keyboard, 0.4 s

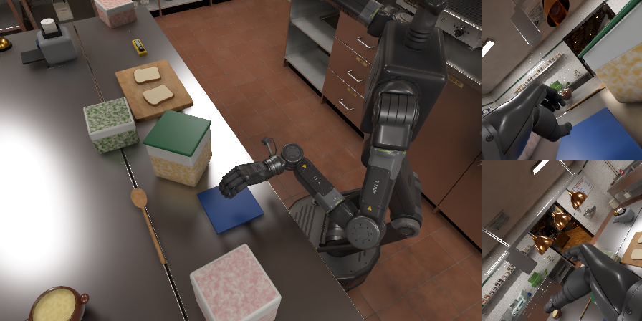R 99 336 904, -46 0 -89, -89 -3 46, 96, tips 15 -12 123, 21 106 124, 4 106 125, -13 107 122, -28 104 102. L -31 868 623, -63 70 -33, 63 71 32, 36, tips 15 -22 124, 21 -73 125, 4 -73 125, -12 -73 122, -28 -75 109. Camera 956, 1 76 65, 100 -1 0

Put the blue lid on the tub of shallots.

L> f19 s1
